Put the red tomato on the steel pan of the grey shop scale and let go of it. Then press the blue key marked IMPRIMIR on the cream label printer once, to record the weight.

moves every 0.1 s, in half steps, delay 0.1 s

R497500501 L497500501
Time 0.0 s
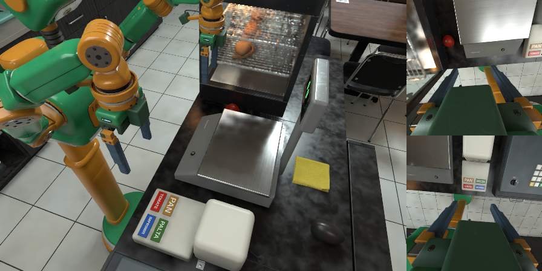C550 R467604323500600500468500405080e423570324 L506620414500600501467500405080e467575444

L504514509501490498500
L515536522502476497500
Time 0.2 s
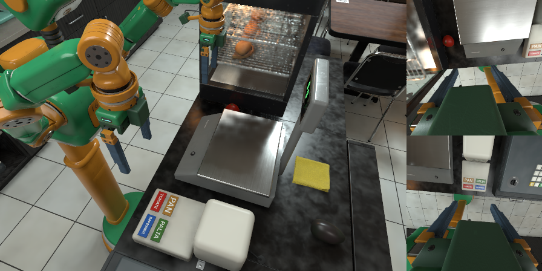C550 R467604323500600500467500405080e423570324 L506620414500600501468501405080e467575444

L528560536503460495500e516530528
L537578549506446494500e524544534
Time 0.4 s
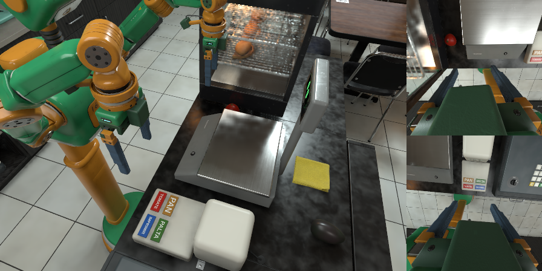C550 R467604323500600500467500405080e423570324 L508625416501600502478502402080e468576446

L541586553505436491500e525548533
L543586554506432490500e523552529
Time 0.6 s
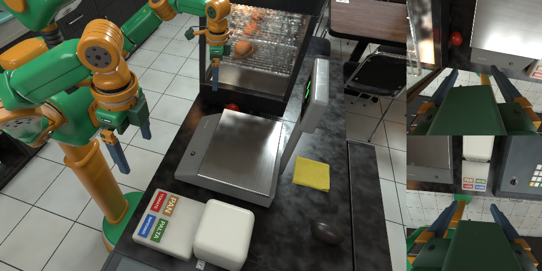C550 R467604323500600500467500405080e423570324 L513634422502600504499504400080e470581449

L543586554504434489500e521554524
L543586554504436489500e519552515
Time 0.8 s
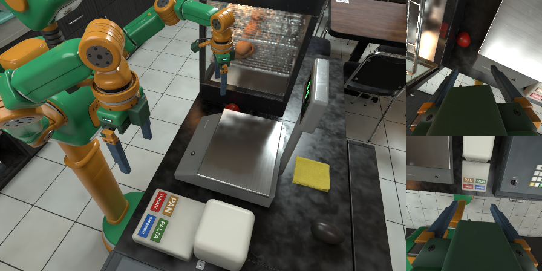C550 R468604323500600500467500405080e423570324 L518643427505600506523505403080e472586453

L540588551504442489500e518550508
L539590545502448488500e519552504
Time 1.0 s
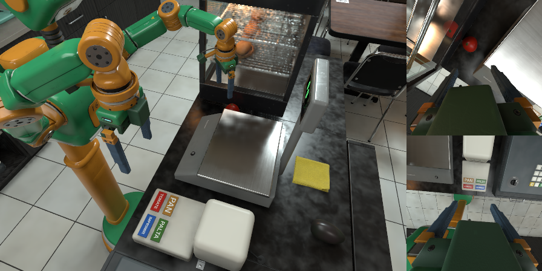C550 R467604323500600500467500405080e423570324 L522652432506599509545505411080e474591455

L534586538502458488500e516550500
L527576529503468490500
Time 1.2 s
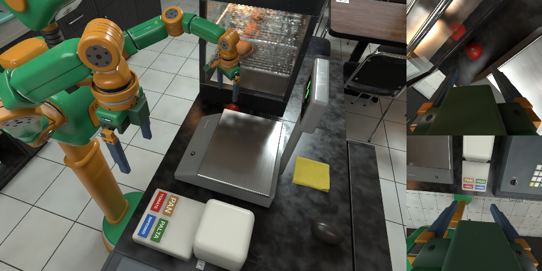C550 R467604323500600500467500405080e423569324 L527662437508599510560504420080e476597455

L518554517502478492500
L509532508501488494500
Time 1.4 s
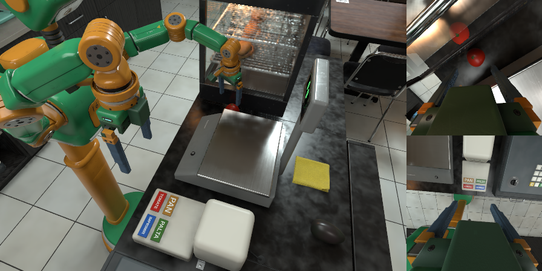C550 R468604324500600500467500405080e423570324 L529669439509599512568503426080e477601455

L502512501
L497502501501498498500
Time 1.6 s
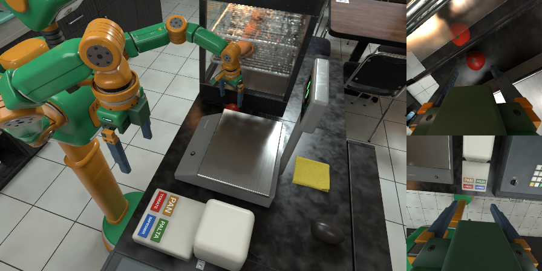C550 R468604324500600500467500405080e423570324 L530672440510599513570502429080e478603454

hold
hold
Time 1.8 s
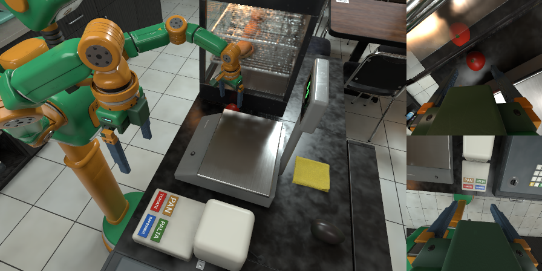C550 R467604323500600500467500405080e423570324 L530672440511599513571502429080e478604454

hold
hold
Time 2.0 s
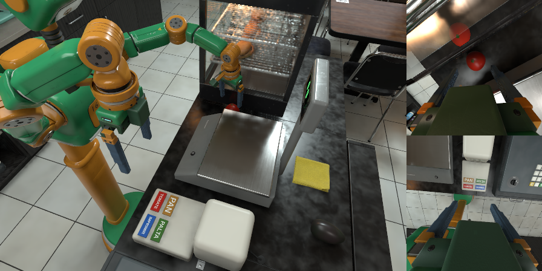C550 R467604323500600500467500405080e423570324 L530672440511599513571502429080e478604454

hold
L494498499
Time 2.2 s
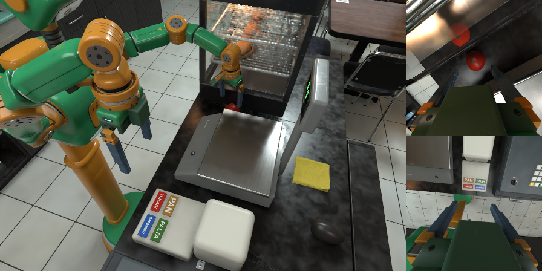C550 R467604323500600500467500405080e423570324 L531672440511599513571502429080e478604454

hold
hold
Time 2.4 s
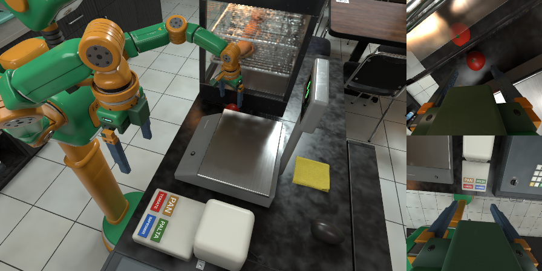C550 R467604323500600500467500405080e423570324 L530672440511599513571502429080e478603454

L496500500
hold
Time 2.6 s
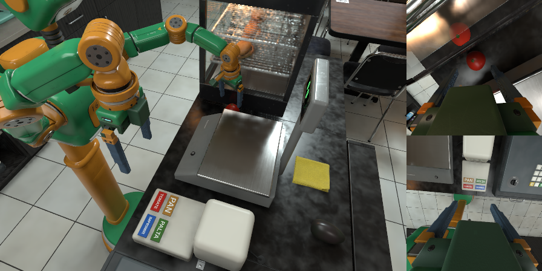C550 R467604323500600500467500405080e423570324 L530672440511599513571502429080e478603455

L498504499
L502524501501500498500
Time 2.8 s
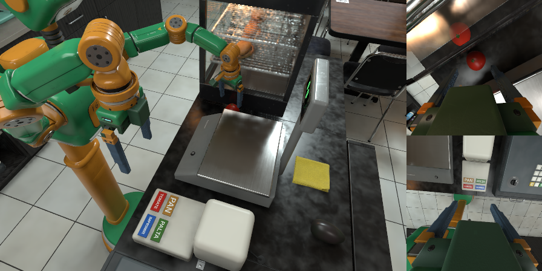C550 R467604323500600500467500405080e423570324 L530672440511599513571502429080e478603455

L505544503
L506552506501500498500
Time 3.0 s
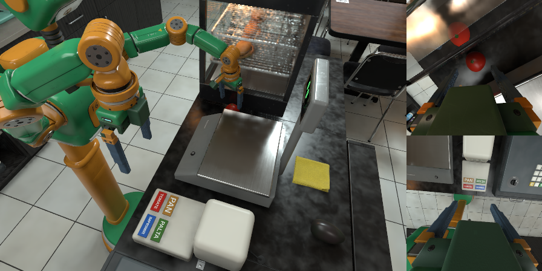C550 R467604323500600500467500405080e423570324 L531675440511598513571502429080e478604454

L507554508501500498500
L505554507
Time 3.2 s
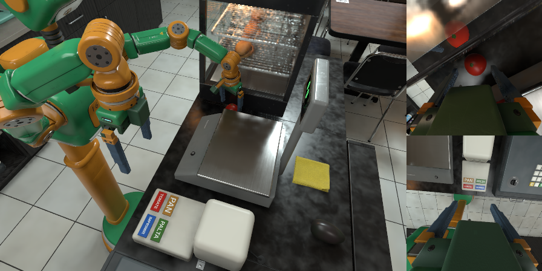C550 R467604323500600500467500405080e423570324 L532681441511598514571502429080e479607453

L503548506501500498490
L501534505
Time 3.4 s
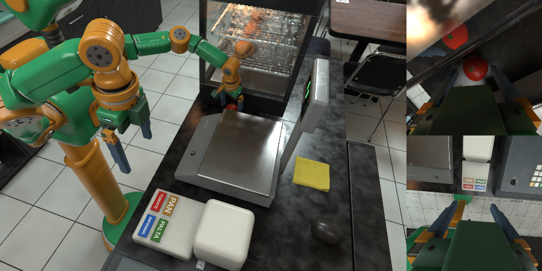C550 R468604323500600500467500405080e423570324 L533687442511598514571502430080e480611452

L501518503
L497506501501500498500
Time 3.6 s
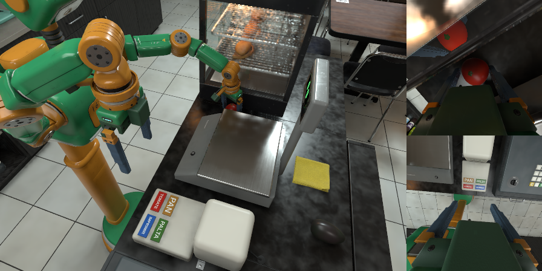C550 R467604323500600500467500405080e423570324 L533690442512598514571502429070e480614450

hold
hold
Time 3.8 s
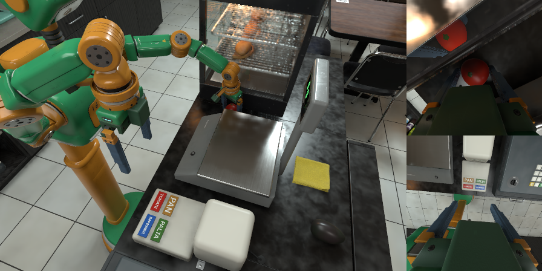C550 R467604323500600500467500405080e423570324 L533691442512598514571502429070e480614450

hold
hold
